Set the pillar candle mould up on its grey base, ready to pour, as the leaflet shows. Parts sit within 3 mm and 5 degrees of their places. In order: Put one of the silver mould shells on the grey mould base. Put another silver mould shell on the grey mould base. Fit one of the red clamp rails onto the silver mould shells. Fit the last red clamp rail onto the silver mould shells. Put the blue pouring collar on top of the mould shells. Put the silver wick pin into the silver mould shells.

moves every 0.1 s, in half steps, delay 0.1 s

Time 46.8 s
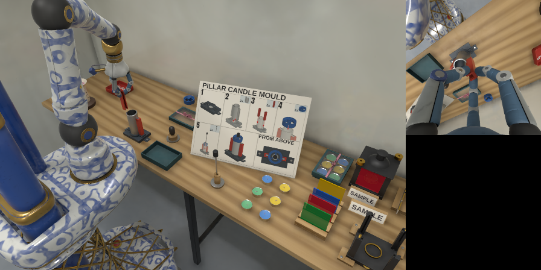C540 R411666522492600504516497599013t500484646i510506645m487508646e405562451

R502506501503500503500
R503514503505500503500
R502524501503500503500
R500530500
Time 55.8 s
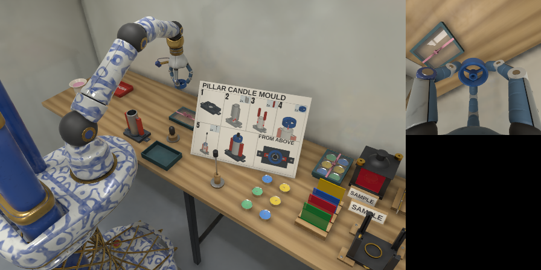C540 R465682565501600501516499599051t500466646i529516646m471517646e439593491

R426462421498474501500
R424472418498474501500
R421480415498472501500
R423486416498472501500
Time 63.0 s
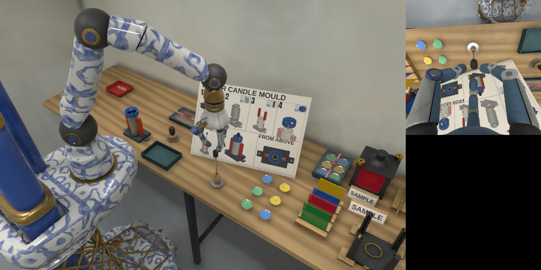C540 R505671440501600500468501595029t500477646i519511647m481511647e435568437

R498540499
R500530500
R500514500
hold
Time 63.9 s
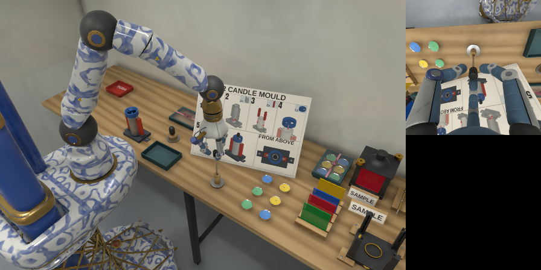C540 R505679440502600500468501595024t500480646i517510647m483510647e438569436

Rt500505500i495497500m505497500
Ri495497500m505498500
Rt500504500i495497500m505497500
Rt500501500i498499499m502499499
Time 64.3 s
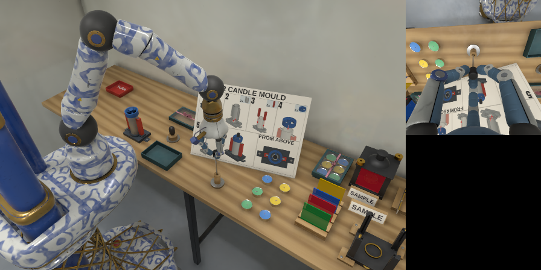C540 R505679440502600500468501595016t500484647i514508647m487508647e438569436

Rt500503498i495497497m506497497
Rt500507496i491495494m510495494
Rt500509496i488493493m512493493
R500492500i489494494
R500478500m511494494
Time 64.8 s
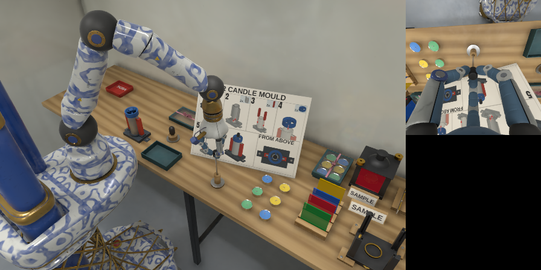C540 R505678440502600500468501595013t500485646i512507646m488507646e437569436

R500460500
R500438500
R500436500
R500448500
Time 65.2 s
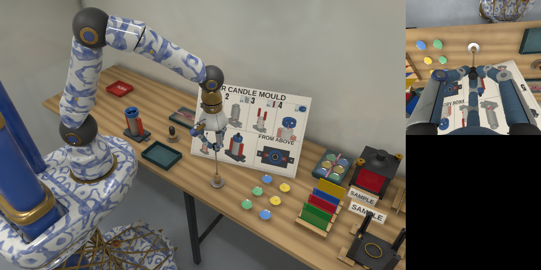C540 R505669440502600500468501595013t500485646i512507646m488507646e434567437

R500468500
hold
hold
hold
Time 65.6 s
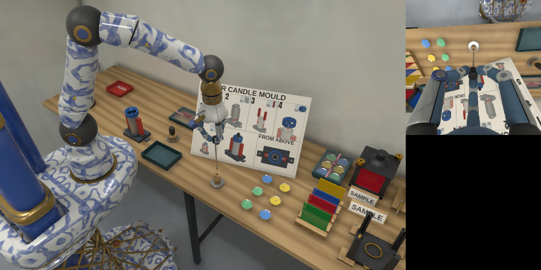C540 R505663440502600500468501595013t500485646i512507646m488507646e430566437

R498482501
R493464511
R475454541
R456454573
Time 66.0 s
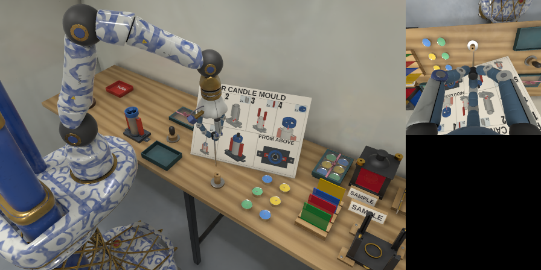C540 R503657443502600500468501595013t500485646i512507646m488507646e426565438

R443454593
R435454599499498502500
R431456598
R427456597
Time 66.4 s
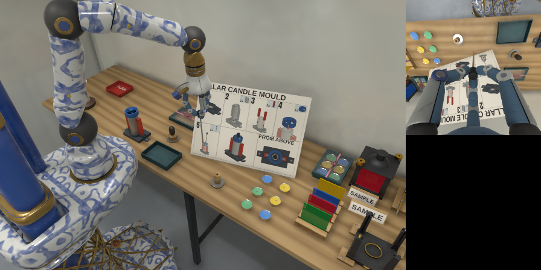C540 R490648463502600499467502594013t500485646i512507646m488507646e414562440

R422458591501498502500
R417462588
R410472584499498502500
R404482582499498502500
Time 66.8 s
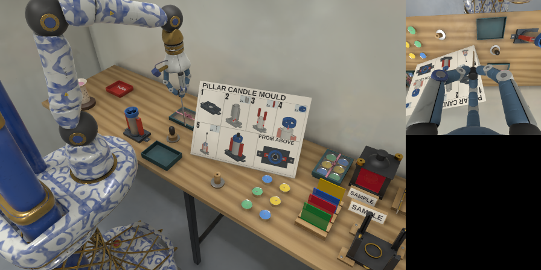C540 R472640482502600499466502594013t500485646i512507646m488507646e404561441

R403490580501498502500
R399494579501498502500
R398498575
R394498572501498502500
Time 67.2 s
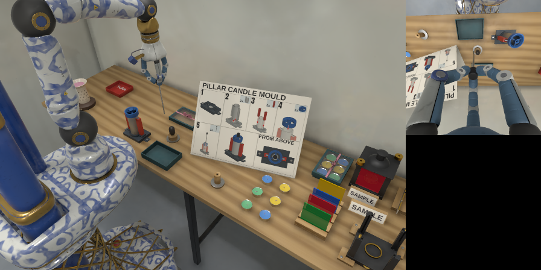C540 R454638497502600499465502594013t500485646i512507646m488507646e398560440

R394496567
R390496564501498502500
R390500556499498502500
R401508548
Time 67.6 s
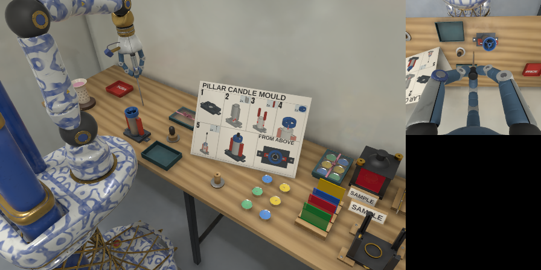C540 R428638512502600499463502593013t500485646i512507646m488507646e395561440

R434522530
R469532515
R492522506501498502500
R498508501
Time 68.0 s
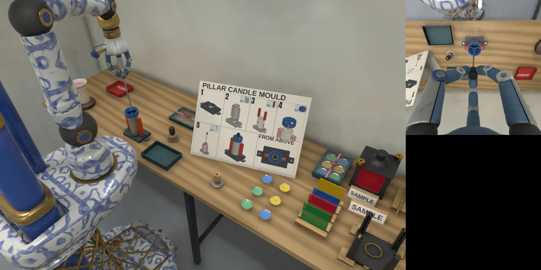C540 R419643516501600499463502593013t500485646i512507646m488507646e396561441

hold
hold
R502510501
R502520501
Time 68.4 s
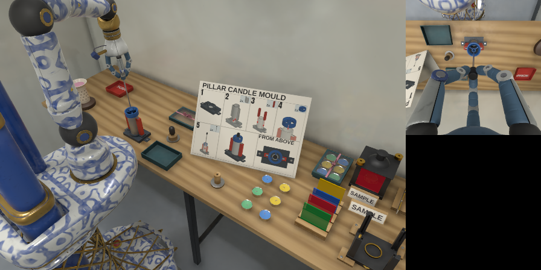C540 R419644516501600499463501593013t500485646i512507646m488507646e396561441

R500528500
R500534500
R500542500
R500550500
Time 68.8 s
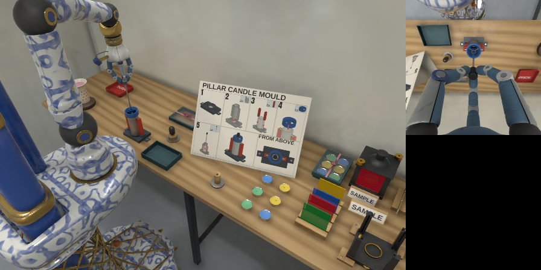C540 R419651516501600499463501593013t500485646i512507646m488507646e399561443

R500556500
R500556500
R499558498
R499558498
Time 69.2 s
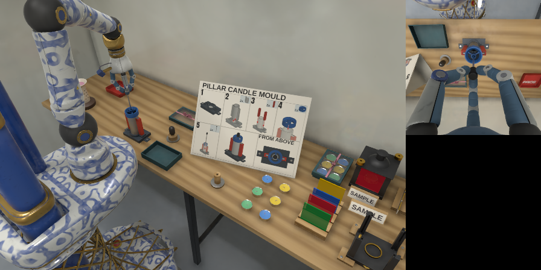C540 R419663516501600499462502593013t500485646i512507646m488507646e404561448

R500558500
R500556500e541508525
R500546500
R500536500
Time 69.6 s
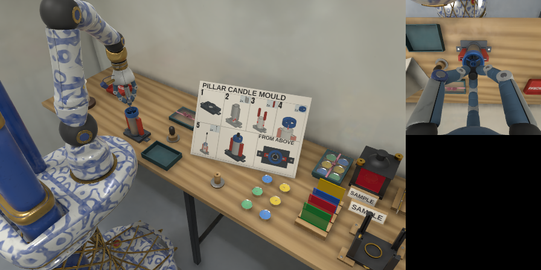C540 R419675516501600499463502593013t500485646i512507646m488507646e412563453

R500530500
R500522500
R500512500
hold
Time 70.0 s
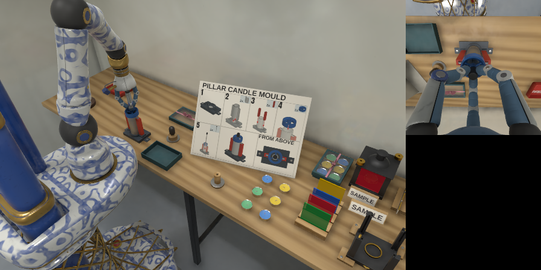C540 R419680516501600499462501593013t500485646i512507646m488507646e415564456

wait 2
Rt500504498i495497497m505497497
R500498500t500499500i499500500m501500500
Ri501500500m499500500
Rt500498500i501501500m499501500
Rt500498500i502501500m498501500
Rt500497500i502501500m498501500
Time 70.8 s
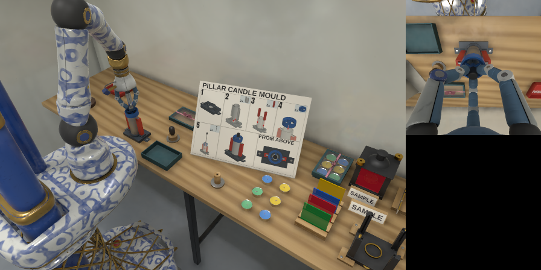C540 R419680516501600499462501593017t500483646i514508647m486508647e415564456

Rt500496500i505503500m495503500
hold
Ri503502500
R500490500
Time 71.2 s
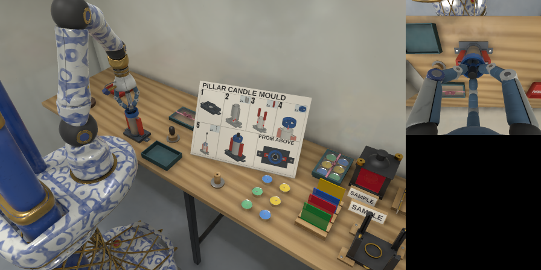C540 R419680516501600499462501593027t500478646i519510647m482510647e415564456

R500476500
R501454498
R501430498
R500426500
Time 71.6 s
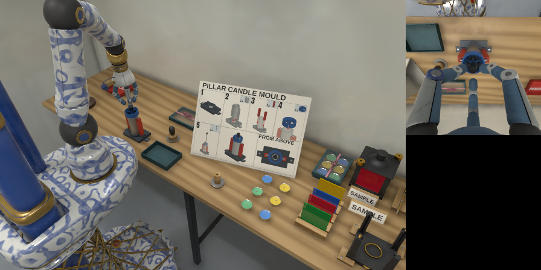C540 R419673516501600499462501593028t500478646i519511647m481511647e411563453

R499442502
R502466501
hold
R500496500
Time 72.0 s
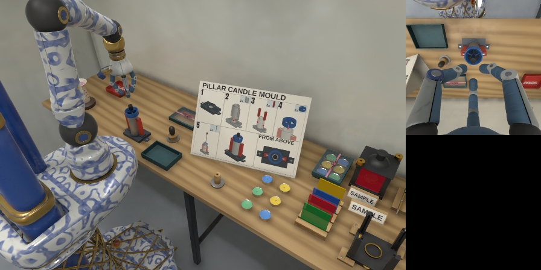C540 R419662516501600499463501593028t500478646i519511647m481511647e403561447

hold
hold
hold
hold
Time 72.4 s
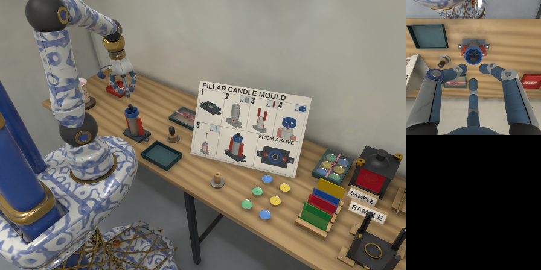C540 R419662516501600499462501593028t500478646i519511647m481511647e403561447

hold
hold
hold
hold
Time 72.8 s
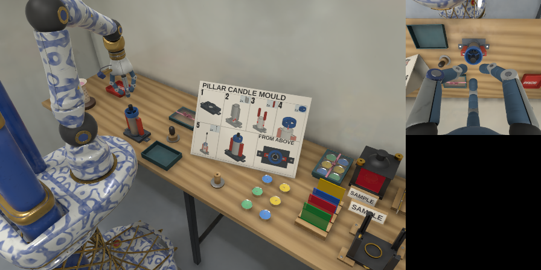C540 R419662516501600499462501593028t500478646i519511647m481511647e403561447

done
